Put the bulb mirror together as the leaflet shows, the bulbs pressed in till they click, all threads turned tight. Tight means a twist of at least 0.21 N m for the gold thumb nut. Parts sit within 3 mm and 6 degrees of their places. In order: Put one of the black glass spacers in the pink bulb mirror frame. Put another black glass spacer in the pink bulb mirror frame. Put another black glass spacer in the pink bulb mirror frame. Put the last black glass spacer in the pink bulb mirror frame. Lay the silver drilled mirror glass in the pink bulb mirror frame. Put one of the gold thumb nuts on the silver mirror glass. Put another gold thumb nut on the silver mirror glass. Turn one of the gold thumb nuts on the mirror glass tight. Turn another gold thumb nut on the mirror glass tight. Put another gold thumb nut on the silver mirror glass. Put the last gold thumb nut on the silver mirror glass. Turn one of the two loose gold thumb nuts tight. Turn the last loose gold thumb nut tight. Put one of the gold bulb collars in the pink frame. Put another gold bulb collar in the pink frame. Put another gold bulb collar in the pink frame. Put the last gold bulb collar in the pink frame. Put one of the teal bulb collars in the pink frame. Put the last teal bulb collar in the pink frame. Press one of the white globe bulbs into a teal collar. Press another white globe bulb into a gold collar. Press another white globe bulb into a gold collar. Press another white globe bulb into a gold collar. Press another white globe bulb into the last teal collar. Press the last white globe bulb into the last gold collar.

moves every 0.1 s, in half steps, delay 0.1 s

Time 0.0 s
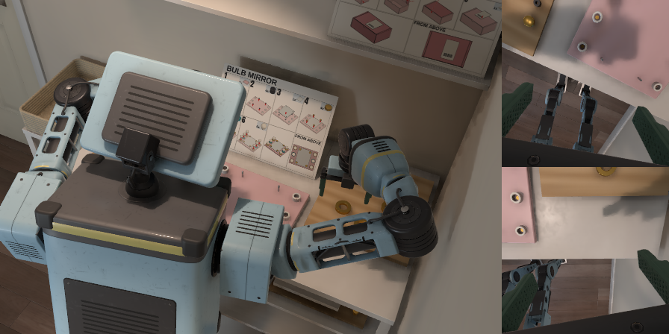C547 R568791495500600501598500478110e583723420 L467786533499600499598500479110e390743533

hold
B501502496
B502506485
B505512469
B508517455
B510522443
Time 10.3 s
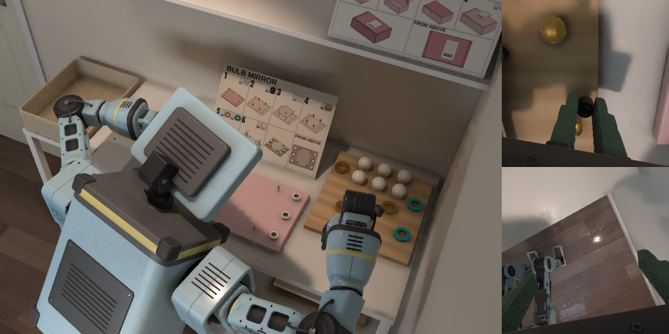C547 R564801451501600500577500436110e543766380 L440849568500600501576501434016e366802587

L611496508
L609500508500500498500
L609500508
L611500508
L612500510e603492483
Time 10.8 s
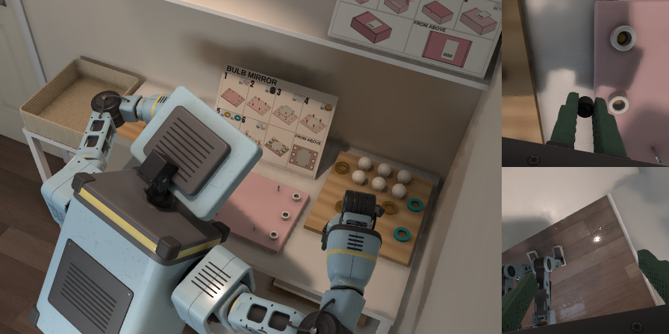C547 R565801451500600500577500436110e543765379 L470847570499600500576500434016e395801589

L605502509e594492479
L591504508e581494475
L572510507e565504478
L550520505e544510484
L529522505
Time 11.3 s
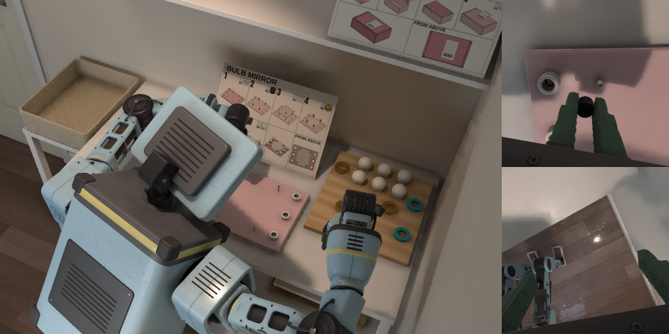C547 R565800451501600500577500436110e543766380 L496848572500600500575500434016e420799583

L513506504
hold
hold
L500500500
L502502500
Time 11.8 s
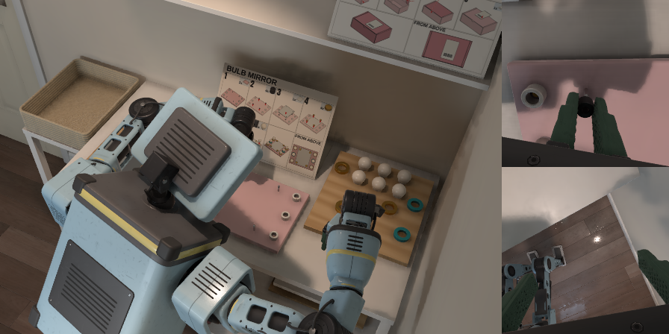C547 R565801451500600500577500436110e543766380 L499851572500600500576500434016e423801582

L502508500
L502514500
L502516500
L502516500
L500520500
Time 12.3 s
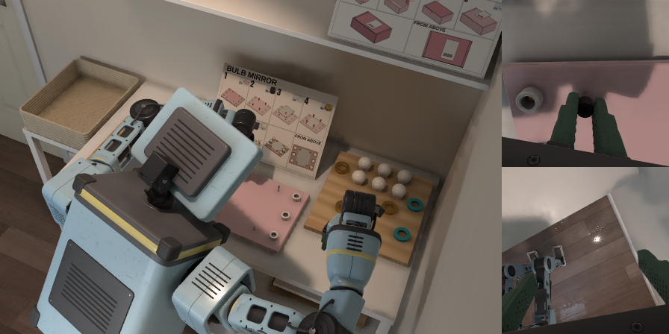C547 R565801451500600500577500436110e543766380 L500854572500600500575500434016e423802582

L500526500
L500534502
L500522502
L500514502
L500510502
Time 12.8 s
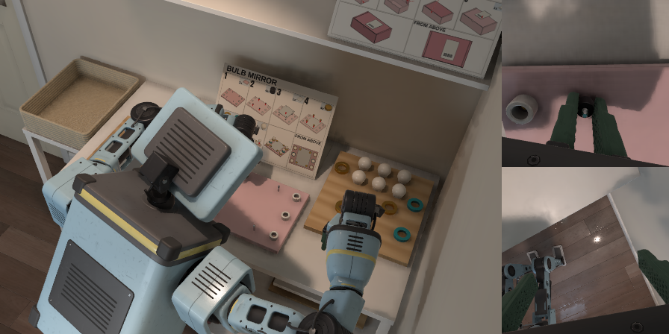C547 R565801451500600500577500436110e543766380 L500859572500600500575500434016e423806582

hold
hold
hold
L502500502500500500519
hold
L500500500
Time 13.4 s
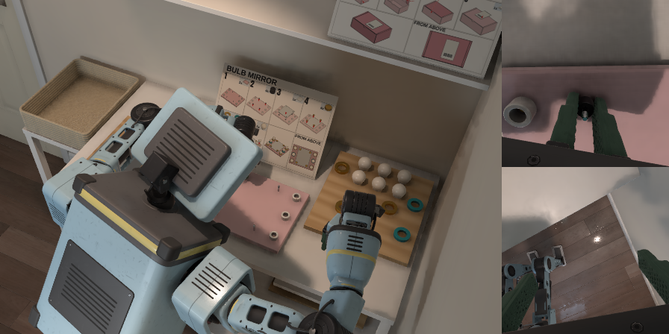C547 R565801451500600500577500436110e543766380 L500860572500600500576500434022e423806582

hold
L498488500
L496468503
L484450511e485472507
L462442525e462464513
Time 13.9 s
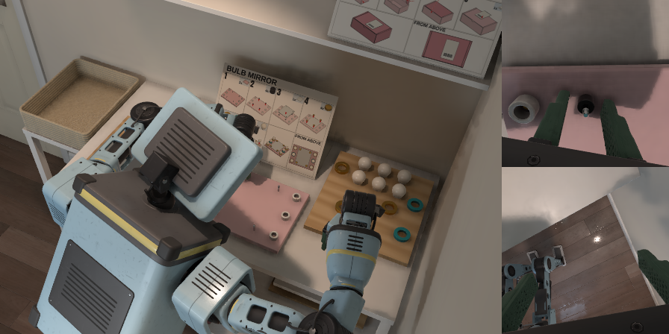C547 R565801451500600500577500436110e543766380 L500857572500600500575500434035e423805582

L438452542
L421474555
L408496562
L406498564
L408500564e407500513
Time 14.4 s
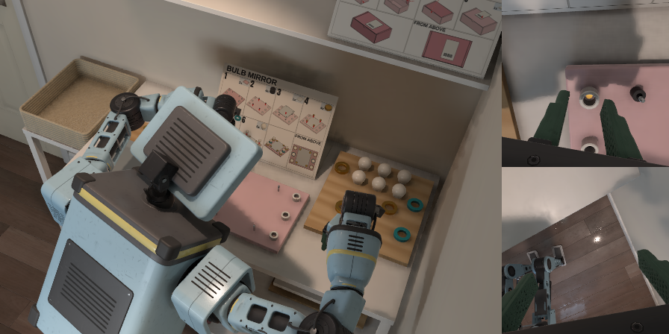C547 R565801451500600500577500436110e543765379 L482848584500600500575500434035e405800588

L406500564e408498507
L411500559e421502502
L422504553e431506498
L438516542e449510497
L460522528e465506496
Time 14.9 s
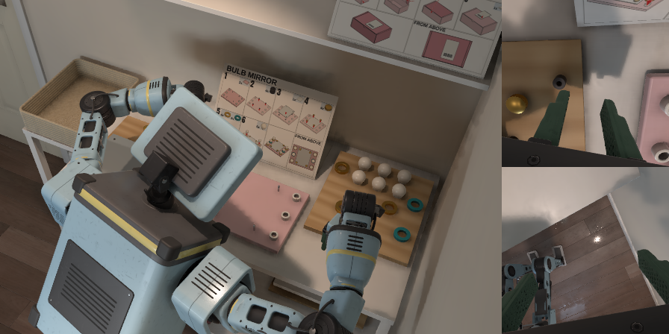C547 R565801451500600501577500436110e543766380 L458848601500600500575500434035e382801589

L479522516e479508498
L491512506
hold
hold
hold
